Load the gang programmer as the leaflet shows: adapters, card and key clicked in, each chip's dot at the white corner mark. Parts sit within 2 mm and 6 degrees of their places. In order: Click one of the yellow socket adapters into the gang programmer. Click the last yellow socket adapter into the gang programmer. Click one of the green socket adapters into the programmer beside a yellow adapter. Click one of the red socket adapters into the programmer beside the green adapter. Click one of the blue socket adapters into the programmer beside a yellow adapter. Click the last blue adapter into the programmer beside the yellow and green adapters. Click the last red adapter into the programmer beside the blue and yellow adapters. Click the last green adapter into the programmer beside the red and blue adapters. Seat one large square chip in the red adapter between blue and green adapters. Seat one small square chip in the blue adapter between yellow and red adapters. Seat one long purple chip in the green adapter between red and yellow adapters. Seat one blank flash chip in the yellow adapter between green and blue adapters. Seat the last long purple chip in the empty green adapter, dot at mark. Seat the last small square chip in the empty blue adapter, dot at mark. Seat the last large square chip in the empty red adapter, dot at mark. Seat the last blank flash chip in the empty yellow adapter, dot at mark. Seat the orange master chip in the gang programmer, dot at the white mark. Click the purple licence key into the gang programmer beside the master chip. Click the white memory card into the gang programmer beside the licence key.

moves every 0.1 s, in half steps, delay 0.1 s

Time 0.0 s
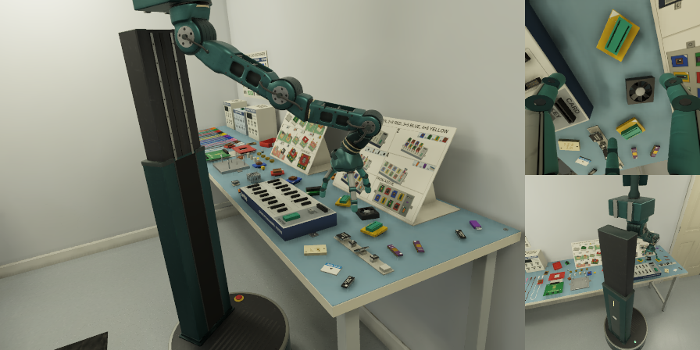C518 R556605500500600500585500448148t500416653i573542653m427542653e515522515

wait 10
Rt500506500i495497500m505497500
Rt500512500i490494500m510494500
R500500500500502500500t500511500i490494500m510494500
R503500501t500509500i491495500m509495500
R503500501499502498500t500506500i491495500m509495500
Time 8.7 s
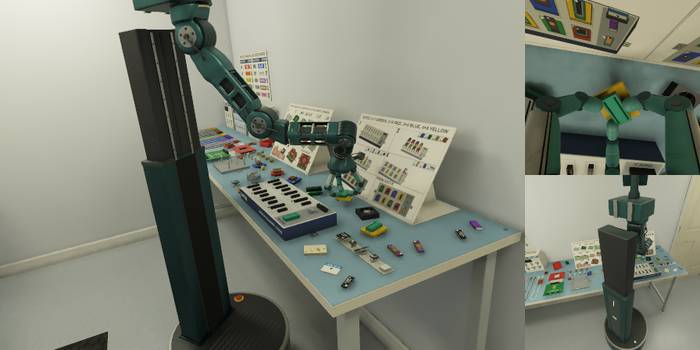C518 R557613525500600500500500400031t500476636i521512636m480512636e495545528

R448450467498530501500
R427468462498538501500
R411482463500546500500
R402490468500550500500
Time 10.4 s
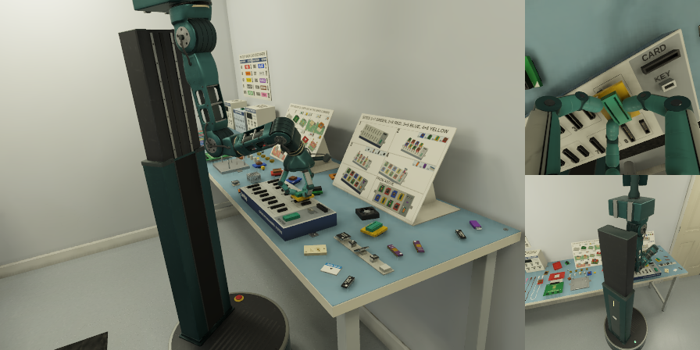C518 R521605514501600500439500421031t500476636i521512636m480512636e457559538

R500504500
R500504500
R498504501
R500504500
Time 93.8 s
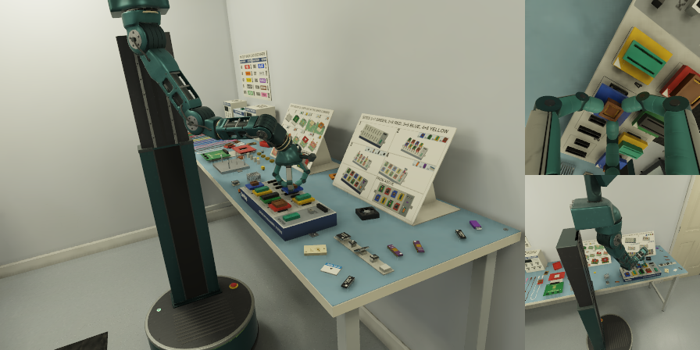C518 R514605530501600501408501462029t500477635i520512636m481511636e440542555

hold
R499502498
R501504497
R501504497
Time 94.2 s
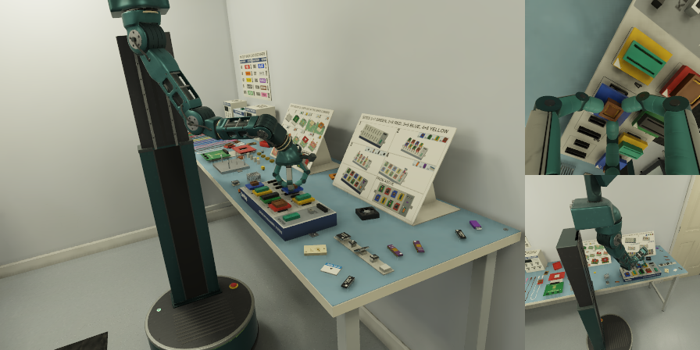C518 R514606530501600500408501462029t500477635i520512636m481511636e440542555

R500504500
R500504500
R500504500
R500504500
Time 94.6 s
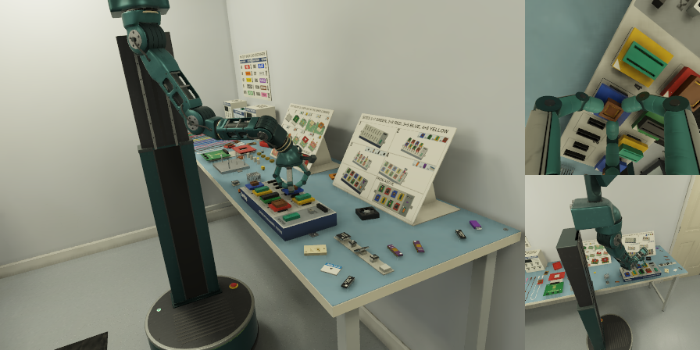C518 R515607530501600500408501462029t500477635i520512636m481511636e441542555

R500506500
R500508500
R498510501
R498512501
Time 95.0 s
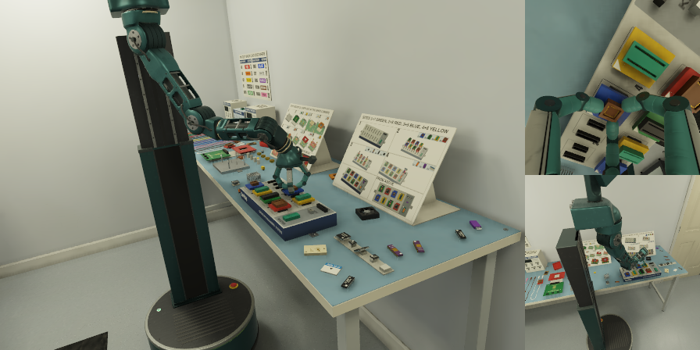C518 R515607530501600500408501462029t500477635i520512636m481511636e441541555

R497516499500500500500
R499520498
R499524498
R500526500
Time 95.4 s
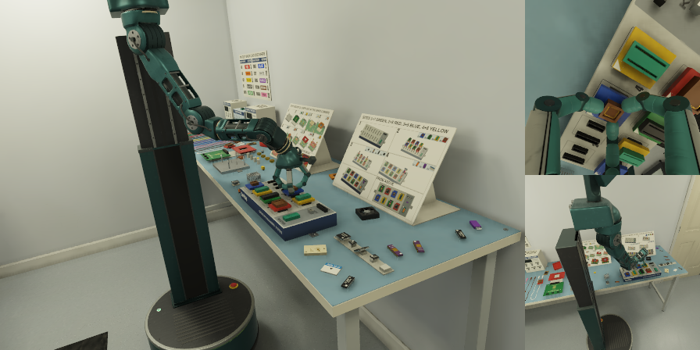C518 R515608530502600500408502462029t500478634i520512635m480511635e441541555

R500530500
R500534500
R500536500
R500536500
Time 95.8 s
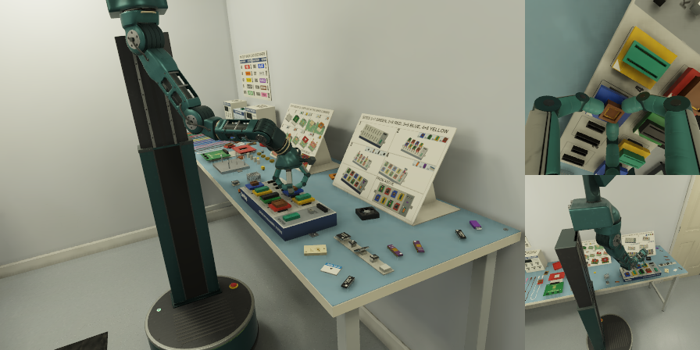C518 R515608530503600500408503462029t500478632i520512634m480511634e441541555

R500536500
hold
hold
R500528500
R500518500
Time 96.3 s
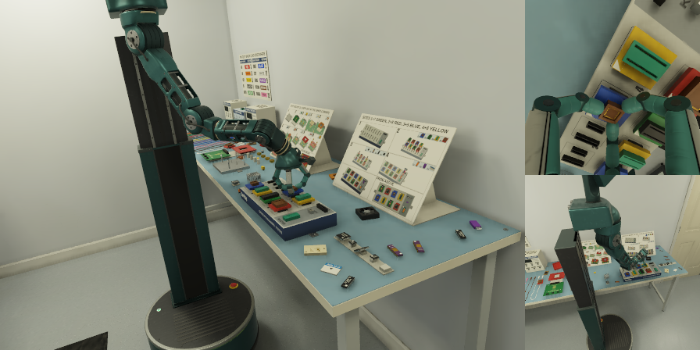C518 R515609530504600500408504462029t500478632i520512634m480511634e441541555

R500506500
R500494500
R500486500
R500482500
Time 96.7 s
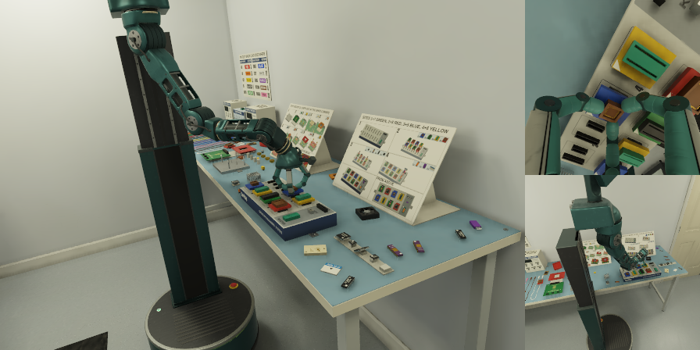C518 R515608530502600500408502462028t500478634i520511636m480511636e440542555

R498488501
hold
hold
hold
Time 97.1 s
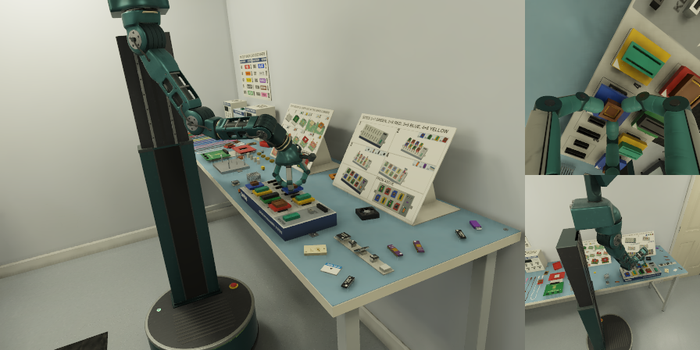C518 R514605530501600500408501462029t500477635i520512636m481511636e440542555

hold
hold
R500502500499500503500
R502504499498500505500
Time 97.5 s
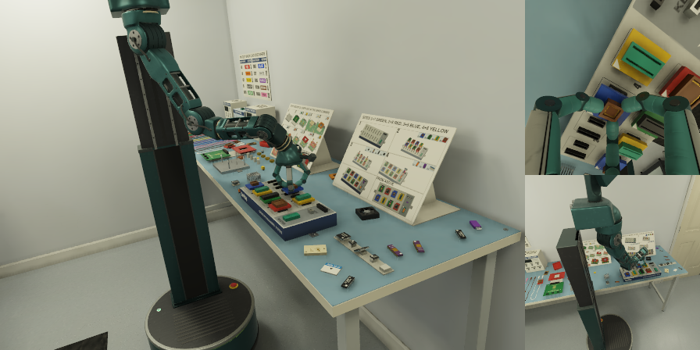C518 R515605530501600500408501462029t500477635i520512636m481511636e440542555

R502504499497500503500
R500506500
R498506501
R500504500
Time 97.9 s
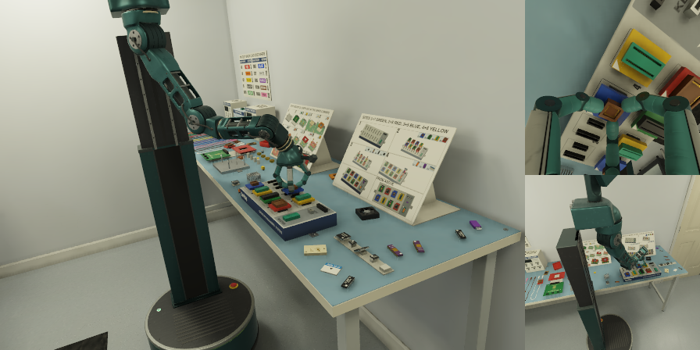C518 R515606530499600498408498462029t500477635i520512636m481511636e441541555

R500504500
R503506501
R501508502m503498499
R498510501i498499499
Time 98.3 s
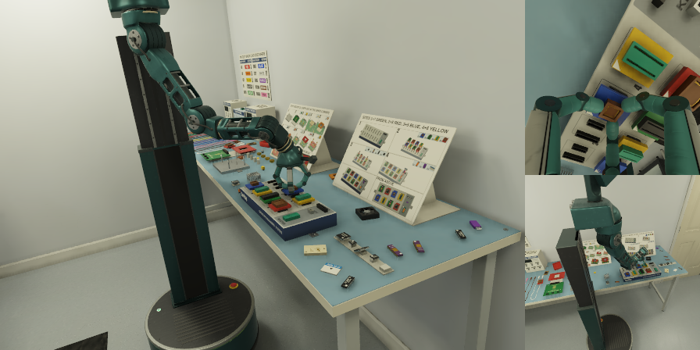C518 R515607530499600498408498462029t500477635i520512636m481511636e441541555

R497514499
R497516499i497498499
R499520498
R499526498
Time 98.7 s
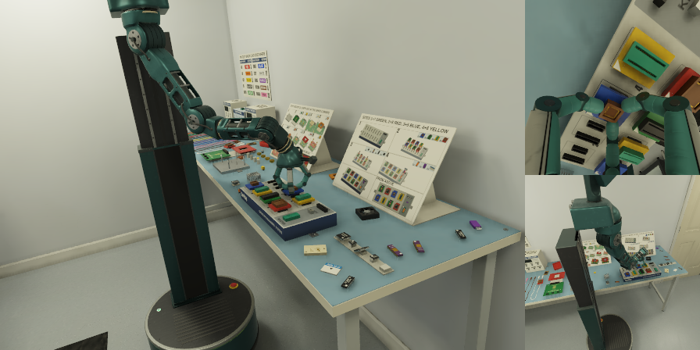C518 R515608530500600498408499462029t500477634i520512636m480511635e442541555

R499530498
R500532500
R500536500
R500538500
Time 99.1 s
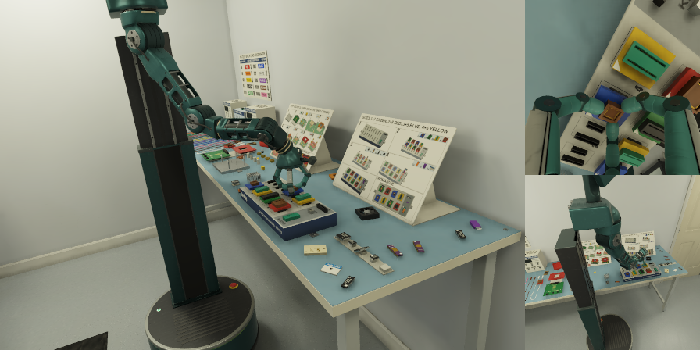C518 R515608530501600498408500462029t500478633i520511635m480512635e442541555

R500538500
R500538500
hold
hold
R500520500
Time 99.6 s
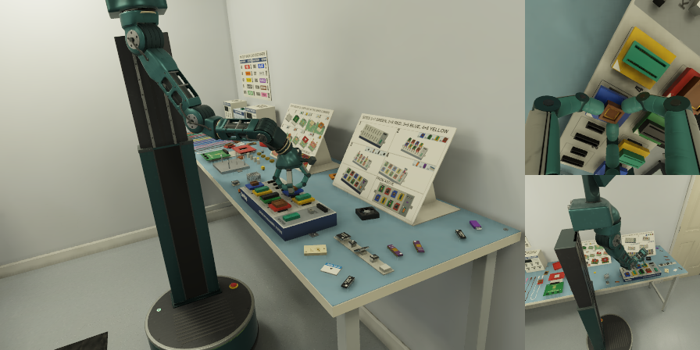C518 R515608530502600498408501462029t500478632i520511634m480512634e442541555

R500504500
R499498498
R497496499
R497500499
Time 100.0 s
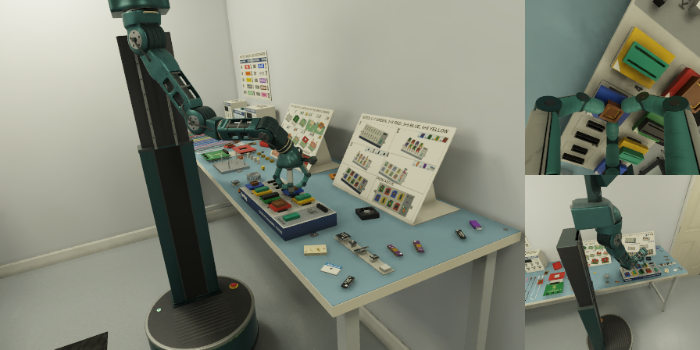C518 R515608530499600498408499462028t500478634i519511636m480512636e441542555

R497506499m504498498
R500512500i498499499
R500514500
R498518501
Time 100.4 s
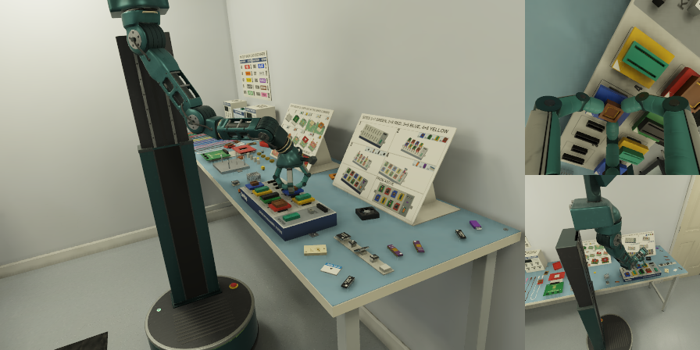C518 R515608530500600498408499462028t500478634i520511636m480511636e441541555

R498524501
R497528499
R497532499
R497536499
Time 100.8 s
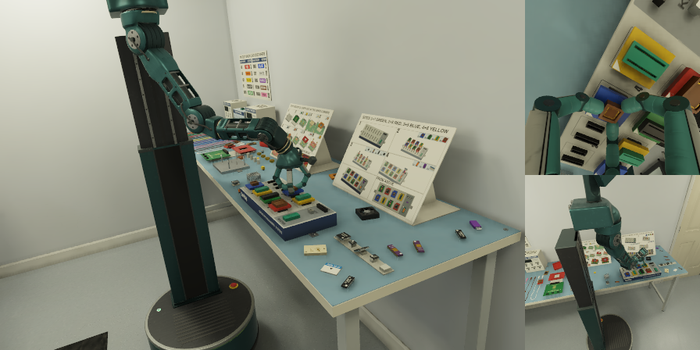C518 R515608530501600498408500462029t500478633i520511635m480512635e442541555

R497540499
R500542500
R500544500
hold
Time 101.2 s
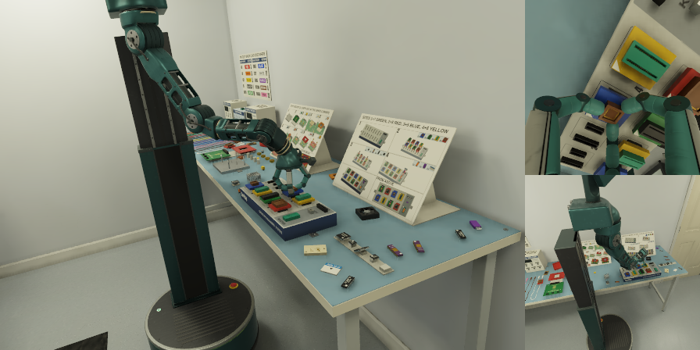C518 R515609530501600498408501462029t500478633i520511634m480512633e442541555

hold
R498524501
R498512501
R500502500
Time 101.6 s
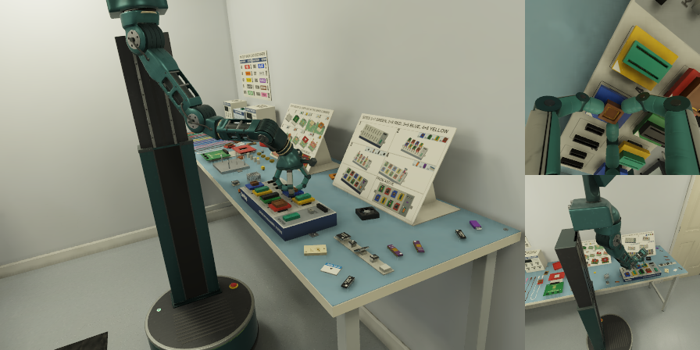C518 R515609530500600498408499462029t500478634i520511634m480512634e442541555

R500494500501500502500i498499500m503498500
R500492500t500500499i499500499m501499499
Ri500500499m500500498
Rt500499499i501501499m499501498
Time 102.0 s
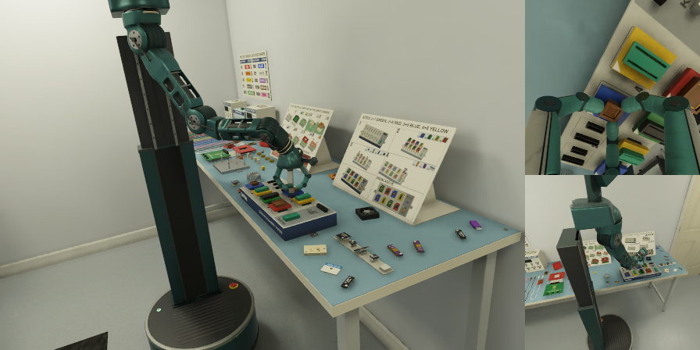C518 R515608530499600498408498462029t500478634i520512636m480512636e442541555

Rt500498500i502501499m498501499
Rt500497500
Rt500498500
Rt500497501i502501501m499501501
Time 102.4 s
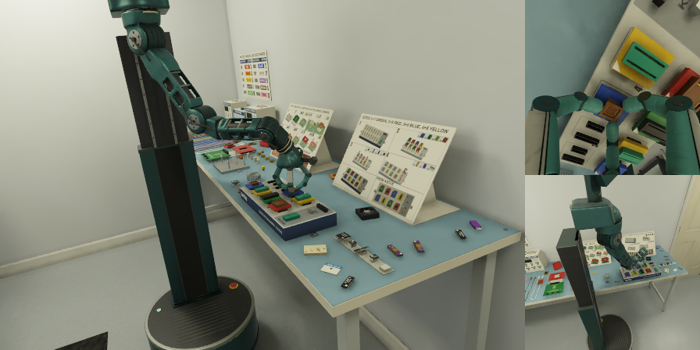C518 R515608530499600498408498462034t500475634i522513635m478513634e442541555

Rt500498502
Rt500498502i502501501m498501501
Ri502501501m498501501
Rt500499501m499501501
hold
R498498501
R498490501
R501478504t500497500i502501500m498501500
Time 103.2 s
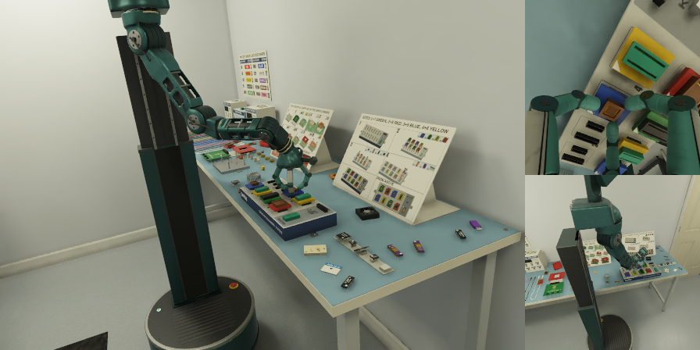C518 R515608530499600498408498462039t500472636i524514636m476514636e441541555

R504466524500498500500t500493504i506504505m494504505
R506462553501496502500
R505472587501496502500t500496503
R502486616499494503500i502501501m498501501
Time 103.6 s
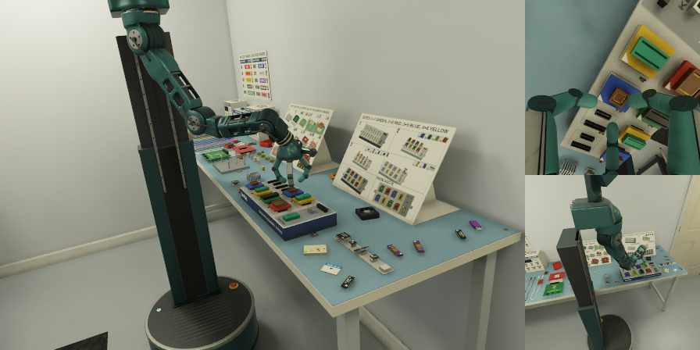C518 R515601535499600498408498460050t500466639i529517640m471517640e441542558

R495494627498494501500
R488500629500494500500
R478504626502494499500
R471504622504492499500
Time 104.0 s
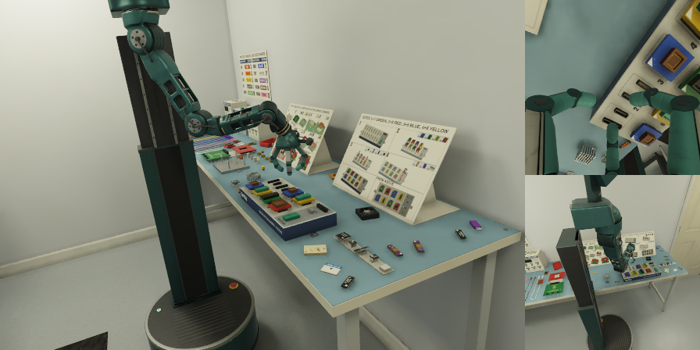C518 R515599562498600497410497456054t500465640i531518641m469518641e436547570

R466506616504492499500
R463506606504494499500
R465504588504494499500
R472502565501496497500
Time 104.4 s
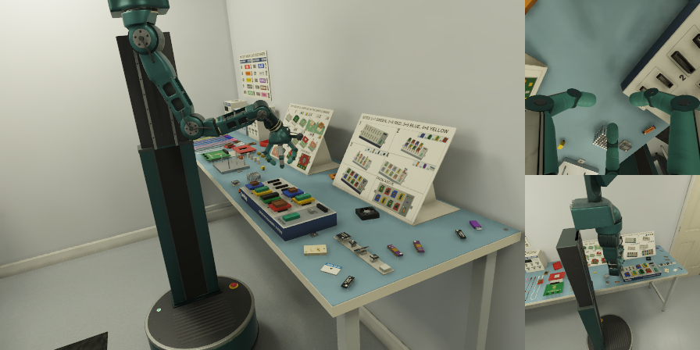C518 R508600588499600499412499452054t500465640i531518641m469518641e428550578

R483502536501498497500
R494502513
R499500503
hold
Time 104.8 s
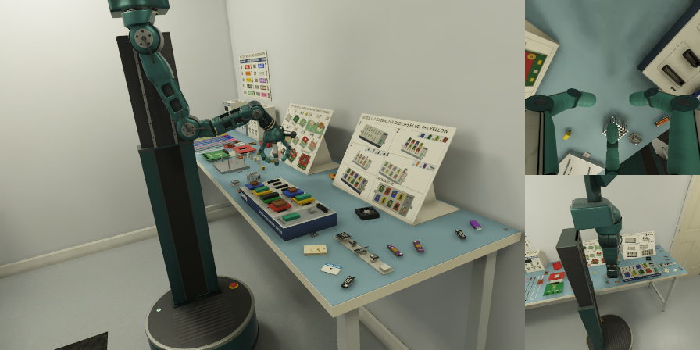C518 R504601598501600500413500450054t500465640i531518641m469518641e424551580

hold
hold
B497500500
B491500500
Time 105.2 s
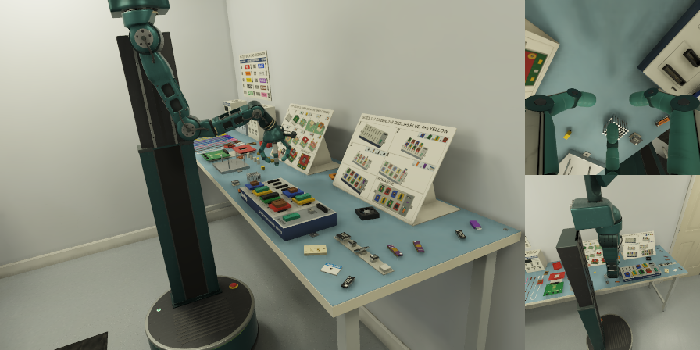C518 R504601598501600500413500450054t500465640i531518641m469518641e424551580

B485500500
B479500501
B473500501
B467500502
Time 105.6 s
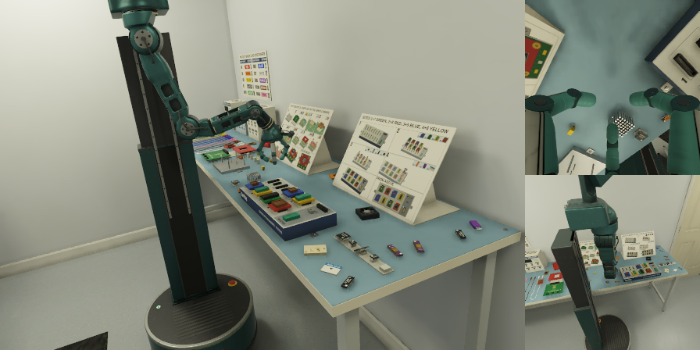C518 R502601604500600500413500450054t500465640i531518641m469518641e422551586

B463500502
B458500502
B452500501
B447500501
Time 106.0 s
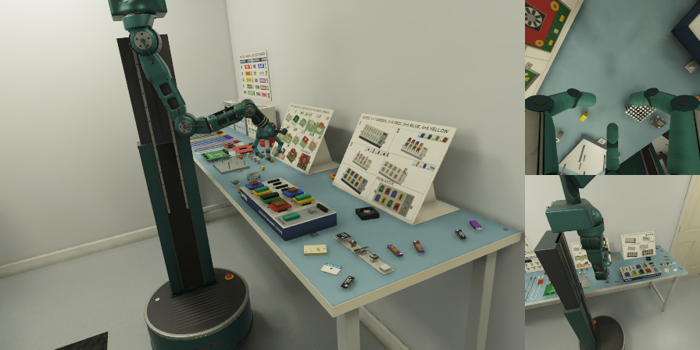C518 R495601621500600500414500450054t500465640i531518641m469518641e416551601

B444500501
B441500502
B437500502
B434500502
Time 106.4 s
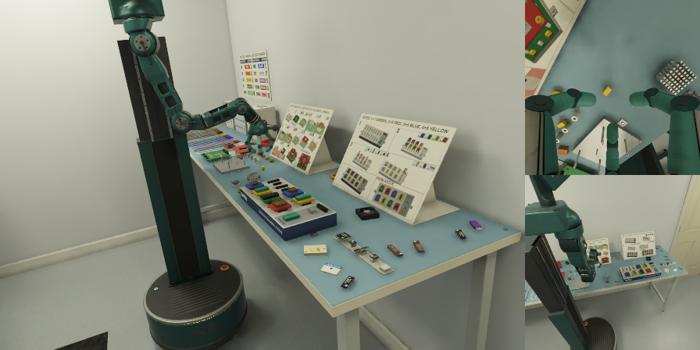C518 R486601646501600500414500449054t500465640i531518641m469518641e407551624

B431500502
B430500502
B429500502
B429500502
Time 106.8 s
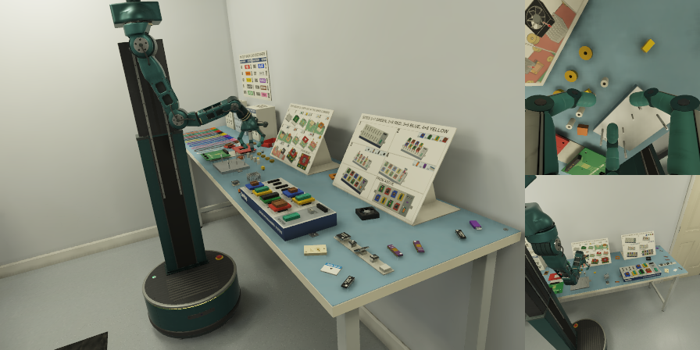C518 R475601675501600500414500449054t500465640i531518641m469518641e396551653

B428500502
B427500502
B429500502
B430500502
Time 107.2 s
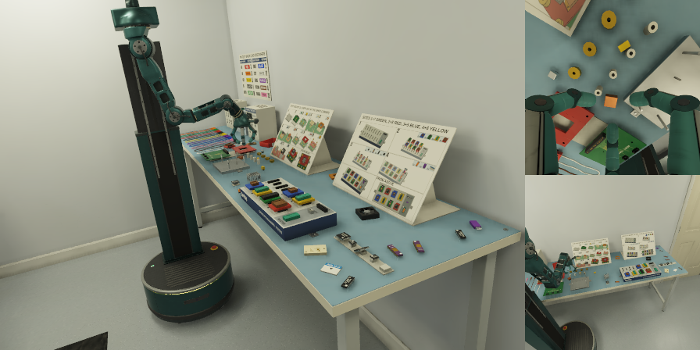C518 R464601705501600500414500448054t500465640i531518641m469518641e385551682

B432500502
B434500502
B437500501
B440500501
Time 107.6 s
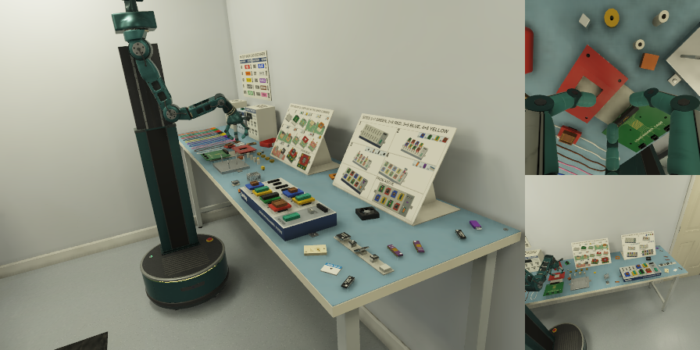C518 R452601734501600500415500448054t500465640i531518641m469518641e374551711

B444500501
B448500502
B452500501
B457500501
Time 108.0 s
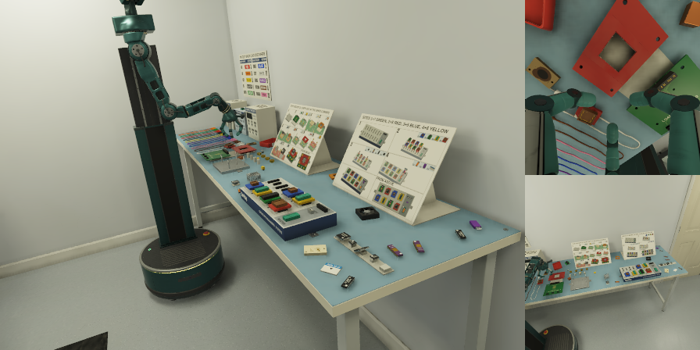C518 R443601757501600500415500448054t500465640i531518641m469518641e364551734

B462500501
B468500501
B473500501
B479500501
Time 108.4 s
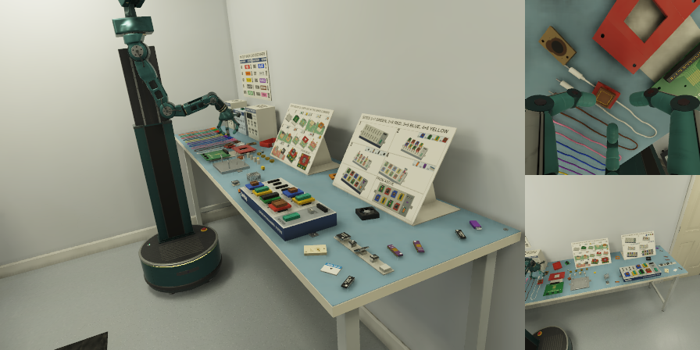C518 R437601772501600500415500447054t500465640i531518641m469518641e358551750

B485500500
B491500500
hold
hold
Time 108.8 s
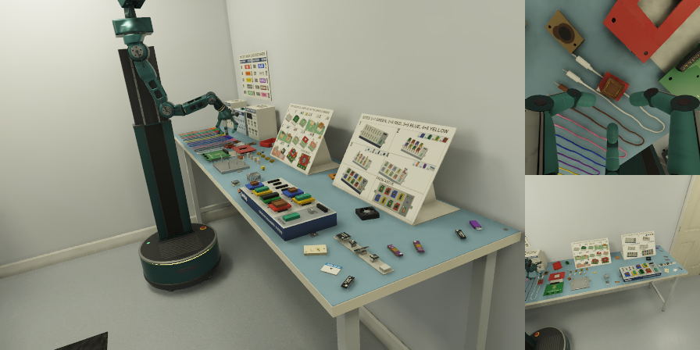C518 R435601778501600500415500447054t500465640i531518641m469518641e355551757

B500500500
hold
hold
R499504503
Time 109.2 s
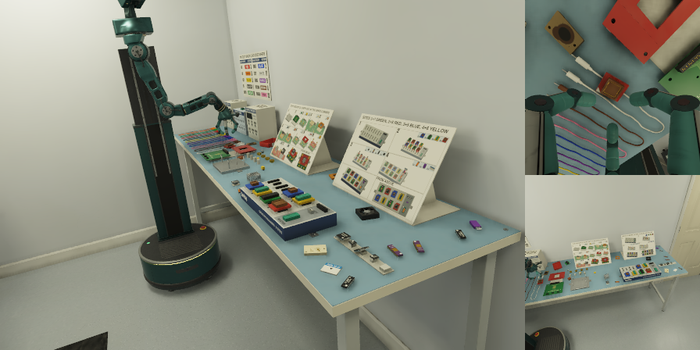C518 R435601777500600500415500447054t500465640i531518641m469518641e355551757

R499510503
R498524501501502502500
R498536501
R498544501
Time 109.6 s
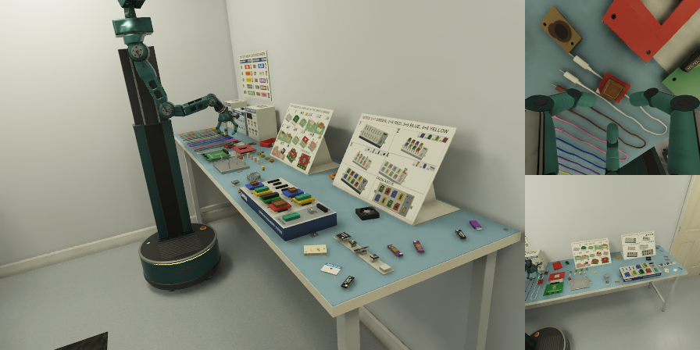C518 R435605778500600500415500448054t500465640i531518641m469518641e355551757

R496548501
R497538499
R497526499
R500514500
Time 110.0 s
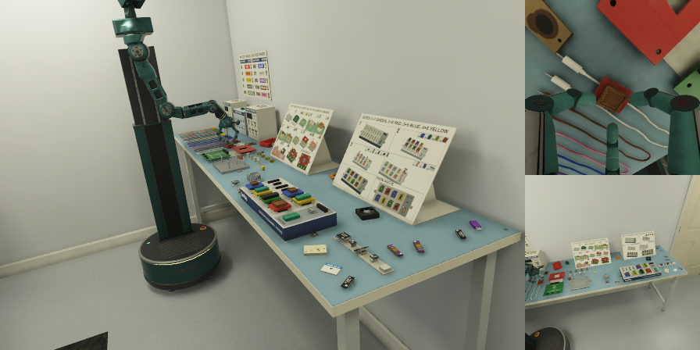C518 R434614778499600500415500448054t500465640i531518641m469518641e355552757

hold
R500500500
hold
hold
R499510498
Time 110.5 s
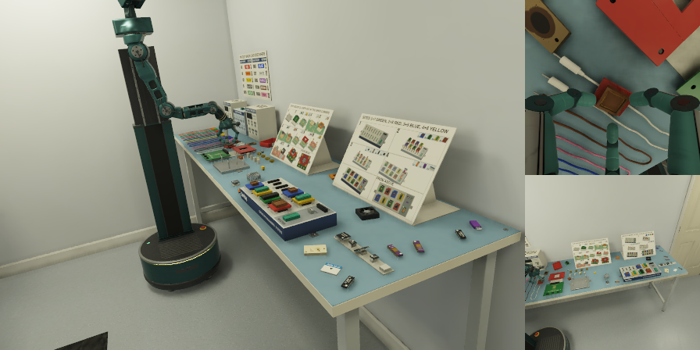C518 R434615778500600500415500448054t500465640i531518641m469518641e355552757

R501520496
R502522495
R503520497
R502512499
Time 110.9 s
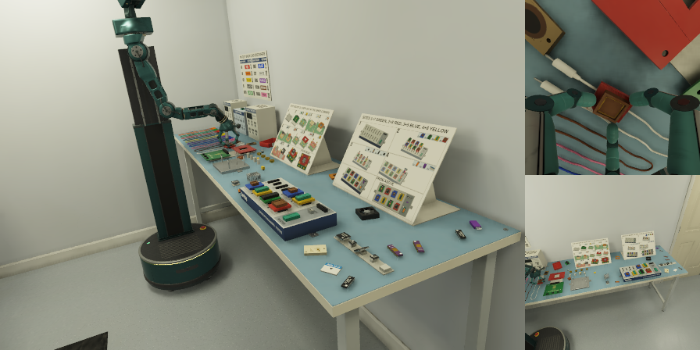C518 R435619777500600500415500448054t500465640i531518641m469518641e355551757

hold
R497504499t500499501
Rt500501499i497498496
Rt500505497i495497496
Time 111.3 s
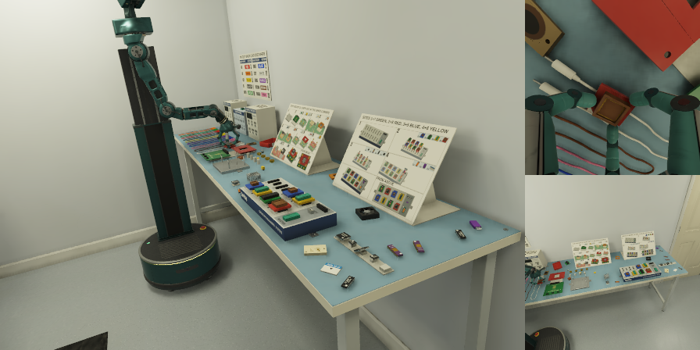C518 R435619777500600500415500448054t500466639i531518641m469518641e355551757

Ri499500500
Rt500503498i500500501
hold
hold
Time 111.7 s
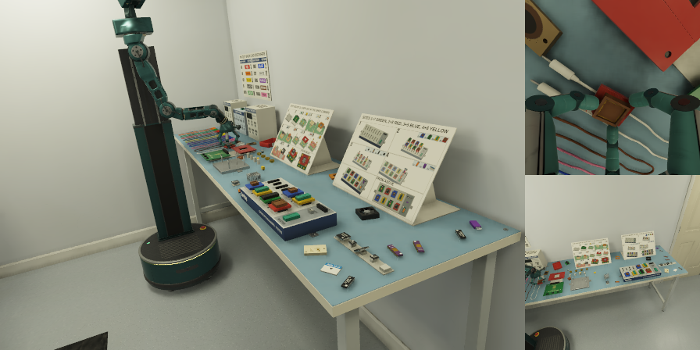C518 R435620777500600500415500448051t500470636i530517640m469518641e355551757

Rt500498502i499500500m501499500
Ri496498498m505497498
Rt500499501i495497498
hold
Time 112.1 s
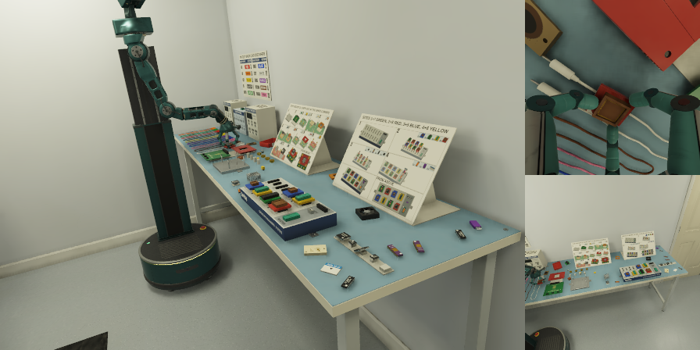C518 R435620777500600500415500448051t500469637i530517640m469518641e355551757

hold
R500490500
R501474497t500500501
R506450492500502500500
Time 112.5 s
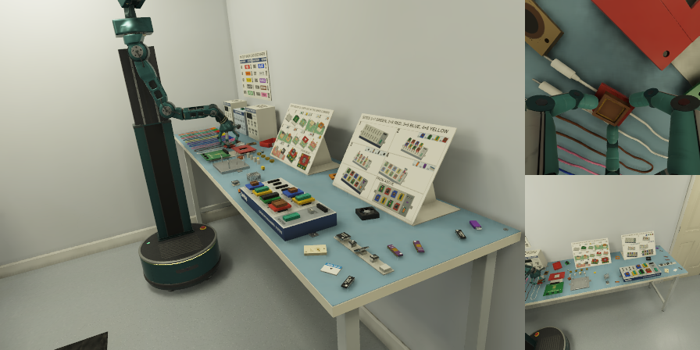C518 R435618777500600500415500448051t500469637i530517640m469518641e355551757

R511434477
R524440441499506503500
R534456403497508503500
R535468382497510503500
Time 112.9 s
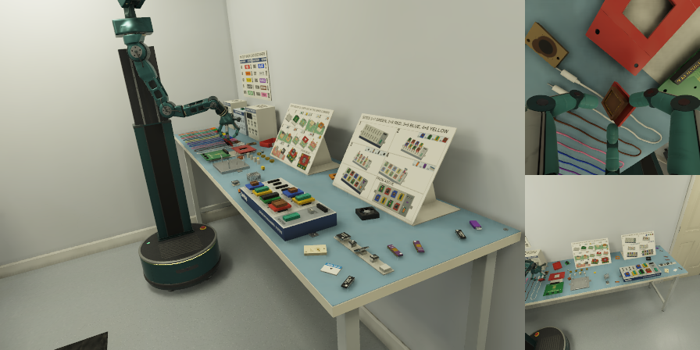C518 R438606768499600500413499451051t500469638i530517640m469518641e357551756

R529478376499510504500
R520484375499510503500
R513486373498508501500
R503486374500508500500
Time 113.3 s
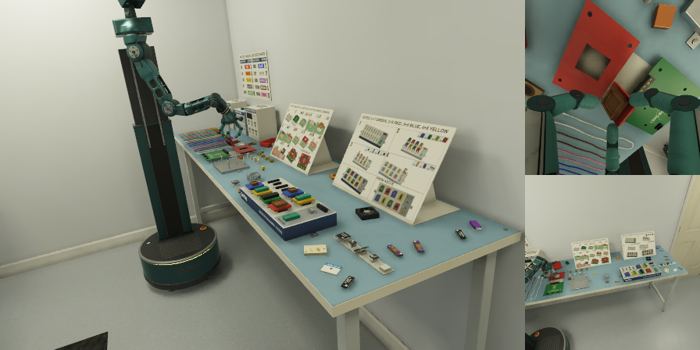C518 R443601740497600499410497457051t500469638i530517640m469518641e364548748

R497486374500508500500
R490488374500508500500
R484490374500508500500
R477490379499508498500
